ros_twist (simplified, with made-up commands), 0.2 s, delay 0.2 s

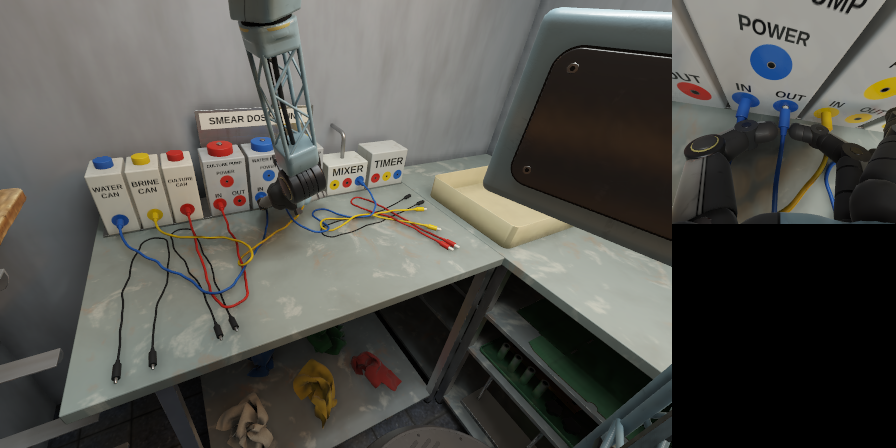R 820 -68 848, 74 -29 -61, -24 -96 16, 13, tips 0 -20 158, 30 126 155, 0 16 161, -30 126 156. Camera 118 391 1332, 59 -58 -56, -67 -74 7

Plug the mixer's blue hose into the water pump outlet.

twist: {linear: {x: -0.003, y: 0.003, z: -0.003}, angular: {x: -0.45, y: -0.26, z: 0.05}}
gripper: {position: 0.013}
thumb: {thumb_x: 0.000, thumb_y: 0.007, thumb_z: -0.006}
index: {index_x: 0.000, index_y: 0.000, index_z: 0.000}
middle: {middle_x: 0.000, middle_y: 0.000, middle_z: 0.000}
ring: {ring_x: 0.000, ring_y: 0.000, ring_z: 0.000}
